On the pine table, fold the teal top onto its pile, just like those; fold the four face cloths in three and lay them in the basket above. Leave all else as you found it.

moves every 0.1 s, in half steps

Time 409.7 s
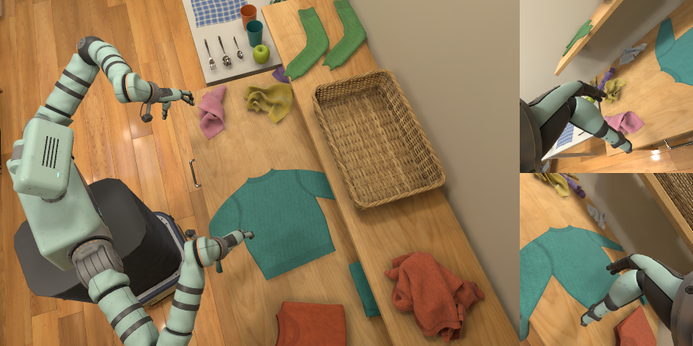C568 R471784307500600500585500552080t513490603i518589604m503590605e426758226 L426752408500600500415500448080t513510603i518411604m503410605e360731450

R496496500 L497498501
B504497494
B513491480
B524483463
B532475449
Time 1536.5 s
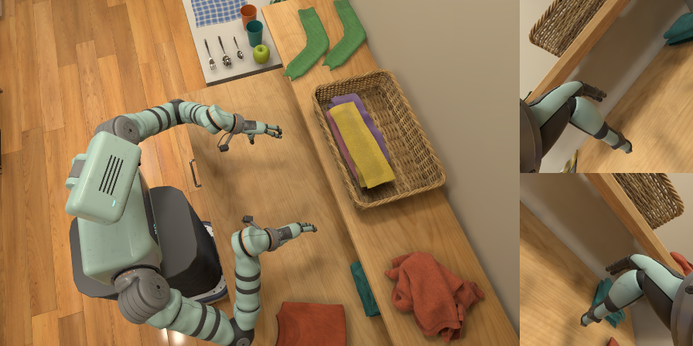C568 R518777313533594510590465526080t513489603i518586605m503589605e473788243 L495777393534594503406535493080t513510603i518412605m503410606e415790429

hold
R498496499
done
